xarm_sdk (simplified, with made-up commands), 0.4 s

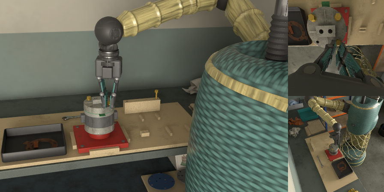R 584 -1 180, 0 1 -100, -71 -70 -1, 12. Base. Camera -247 658 642, 66 -65 -38, -69 -72 3
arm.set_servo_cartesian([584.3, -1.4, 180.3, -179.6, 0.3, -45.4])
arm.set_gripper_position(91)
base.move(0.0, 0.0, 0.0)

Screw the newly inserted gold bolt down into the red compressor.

arm.set_servo_cartesian([587.2, 1.2, 180.1, -179.2, 0.3, -57.2])
arm.set_gripper_position(55)
base.move(0.0, 0.1, 0.0)
